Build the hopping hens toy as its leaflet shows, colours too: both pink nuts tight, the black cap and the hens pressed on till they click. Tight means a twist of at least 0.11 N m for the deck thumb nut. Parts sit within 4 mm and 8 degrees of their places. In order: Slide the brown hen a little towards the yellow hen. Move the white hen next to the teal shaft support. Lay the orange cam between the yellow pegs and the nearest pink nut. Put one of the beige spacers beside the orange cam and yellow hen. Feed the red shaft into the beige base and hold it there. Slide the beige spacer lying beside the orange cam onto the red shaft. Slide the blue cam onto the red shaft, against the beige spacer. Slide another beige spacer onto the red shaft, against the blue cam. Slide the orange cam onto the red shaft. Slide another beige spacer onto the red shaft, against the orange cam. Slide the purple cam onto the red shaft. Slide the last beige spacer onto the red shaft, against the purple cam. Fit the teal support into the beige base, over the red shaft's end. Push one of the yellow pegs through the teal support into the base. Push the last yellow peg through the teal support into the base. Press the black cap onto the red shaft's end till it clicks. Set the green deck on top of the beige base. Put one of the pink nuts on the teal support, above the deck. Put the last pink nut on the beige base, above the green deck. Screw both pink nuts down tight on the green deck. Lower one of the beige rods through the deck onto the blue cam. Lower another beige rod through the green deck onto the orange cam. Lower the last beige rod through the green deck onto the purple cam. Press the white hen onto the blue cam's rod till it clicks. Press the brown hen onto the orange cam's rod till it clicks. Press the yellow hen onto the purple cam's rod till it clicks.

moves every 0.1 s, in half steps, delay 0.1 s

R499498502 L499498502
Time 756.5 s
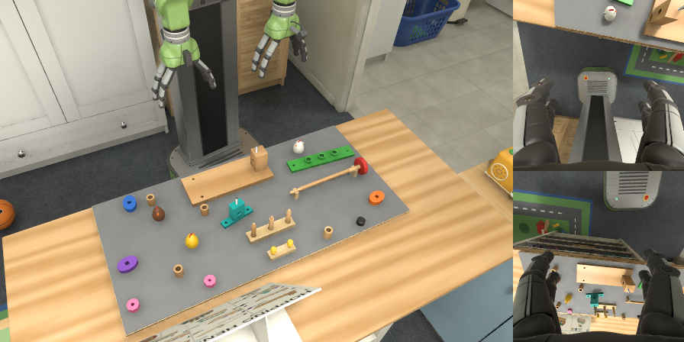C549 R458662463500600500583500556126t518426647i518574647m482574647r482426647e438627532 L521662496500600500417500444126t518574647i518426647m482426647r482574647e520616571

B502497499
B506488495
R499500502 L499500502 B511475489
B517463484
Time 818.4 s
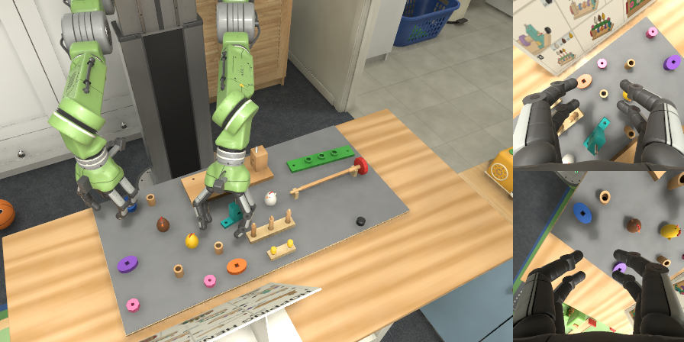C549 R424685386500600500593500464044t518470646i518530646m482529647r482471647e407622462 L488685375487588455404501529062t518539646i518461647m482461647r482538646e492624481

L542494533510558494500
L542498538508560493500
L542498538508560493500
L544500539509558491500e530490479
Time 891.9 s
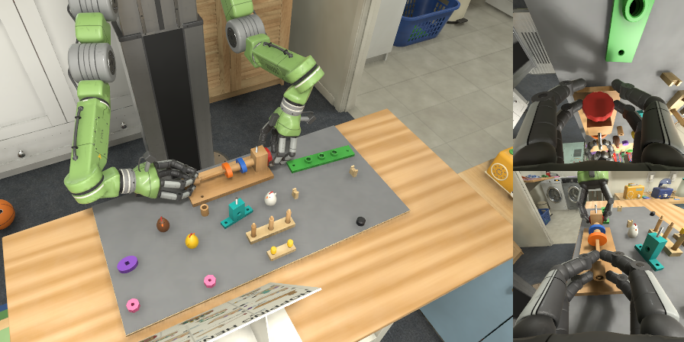C549 R463699420585536539542500409000t518496646i518509646m482518646r482484646e403644464 L517704446473595481540493409036t518526647i518474646m482470647r482530647e496656524

R544498523
R555500529
R552500530
R542498524
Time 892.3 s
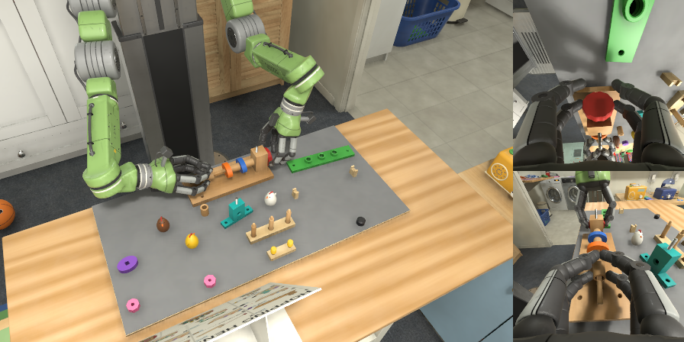C549 R473699424585536539542500409000t518496646i518509646m482518646r482484646e405645468 L517704446473595481540493409036t518526647i518474646m482470647r482530647e496656524

R529498518
R519498511
R510498507
R505500504
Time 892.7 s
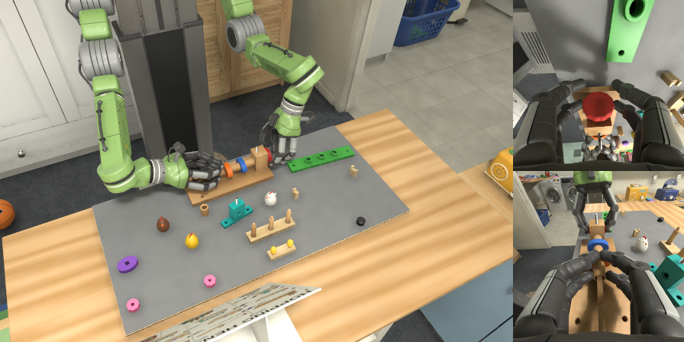C549 R479699427585536539542500409000t518496646i518509646m482518646r482484646e406645471 L517704446473595481540493409036t518526647i518474646m482470647r482530647e496656524

hold
hold
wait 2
Rt500495500i500503499m500500499r500500499
Rt500485500i500512500m500504500r500494500
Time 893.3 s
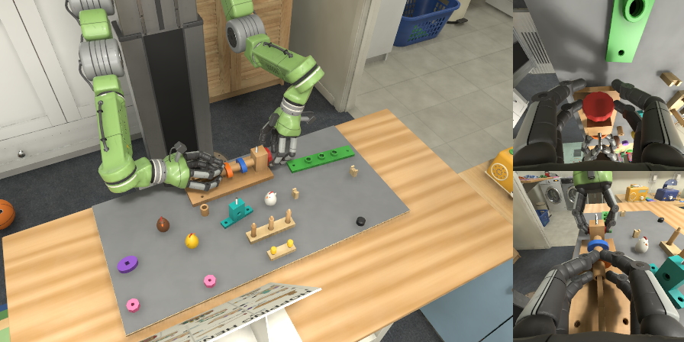C549 R479699428585536539541500409000t518495646i518509646m482518646r482484646e406646471 L517704446473595481540493409036t518526647i518474646m482470647r482530647e496656524

Rt500480500i500516500m500506500r500492500
Rm500506501r500492501
hold
Rt500498500r500498500
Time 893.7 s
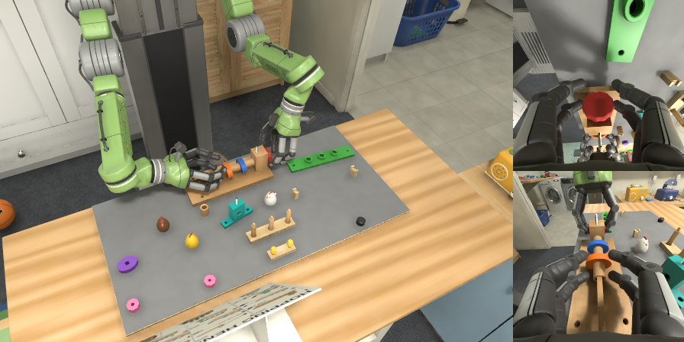C549 R479699428585536539541500409032t518476646i518523646m482524647r482476646e406646471 L517704446473595481540493409036t518526647i518474646m482470647r482530647e496656524

hold
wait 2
R496482498499498502500t500496500i500504500m500505499r500495500
R493468492497494507500t500490500i500510500m500510499r500490500
R483468476489482519500t500488500i500512500m500513500r500487500
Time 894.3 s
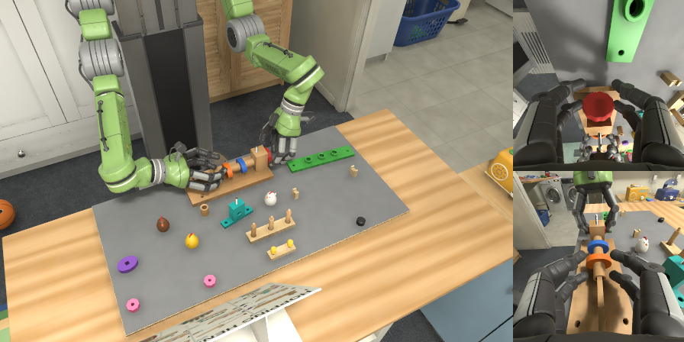C549 R479698427585536539542501409036t518474646i518526646m482525647r482475646e406645471 L517704446473595481540493409036t518526647i518474646m482470647r482530647e496656524

R473478458482472529500
R468484447476464535500
R467488444473462538500m500502500
R466490446468462538500
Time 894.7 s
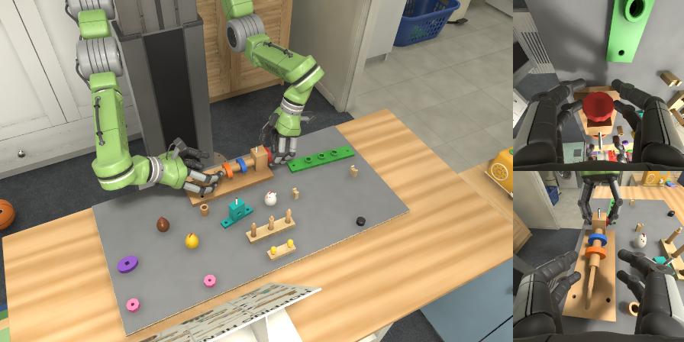C549 R474694420569555547557499418058t518463646i518537646m482537647r482463646e409639462 L517704446473595481540493409036t518526647i518474646m482470647r482530647e496656524

R467490449467462535500
R467490449464462534500
R469490449461462530500
R471490450460462527500
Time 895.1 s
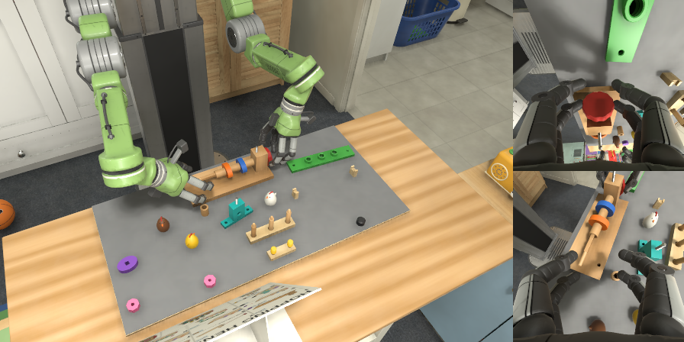C549 R466693409539579547577500436059t518462646i518537646m482538647r482462646e415632451 L517704446473595481540493409036t518526647i518474646m482470647r482530647e496656524

R472490453459462525500
R471490455457462521500
R470492457456462519500
R470494457455462516500
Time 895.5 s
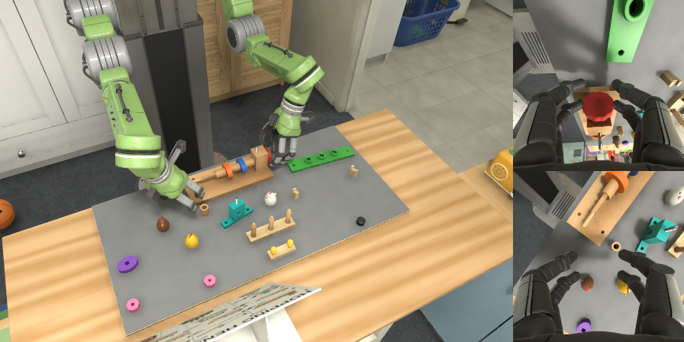C549 R459692398513595528591500460059t518462646i518537646m482538647r482462646e419632450 L517704446473595481540493409036t518526647i518474646m482470647r482530647e496656524

R469494458454460513500
R470494461451460510500
R469496463451462505500
R467498462451462501500
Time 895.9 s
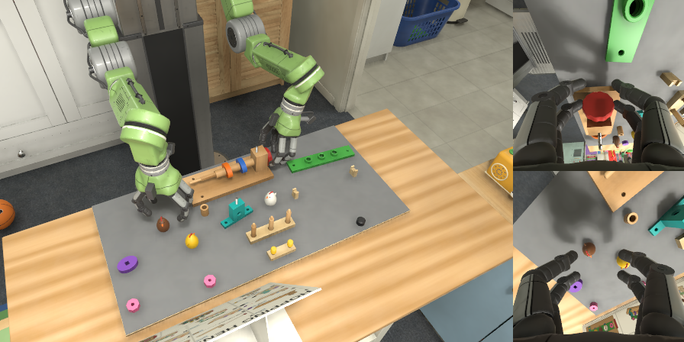C549 R452690387500600498599500487059t518462646i518537646m482538647r482462646e418640457 L517704446473595481540493409036t518526647i518474646m482470647r482530647e496656524

R465498463452462499500
R465498463452462494500
R464498465452462493500
R462500464452462490500
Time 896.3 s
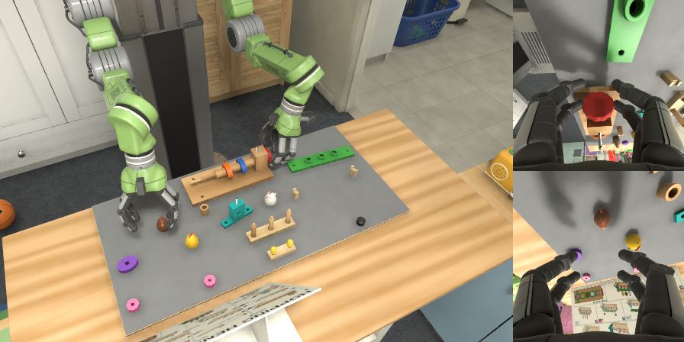C549 R446690378506594466599499514059t518462646i518537646m482538647r482462646e411650468 L517704446473595481540493409036t518526647i518474646m482470647r482530647e496656524

R460502463451462486500
R457508464453462482500
R457518464455462478500
R460542468458464477500
